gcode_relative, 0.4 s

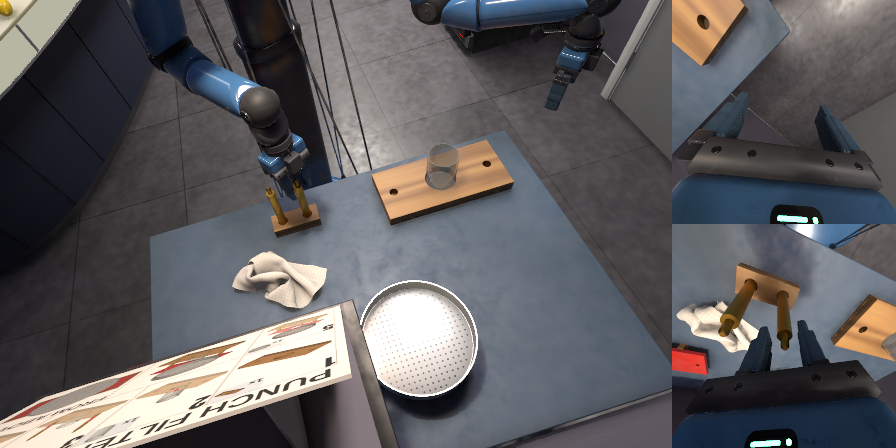R 271 -181 148, 17 2 -99, -17 99 0, 38. L 470 441 172, 0 0 -100, -31 95 0, 94. Base. Camera 840 -360 886, -49 21 -84, 58 80 -13

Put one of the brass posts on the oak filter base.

T1 G91 G1 X-0.1 Y-0.3 Z-29.8
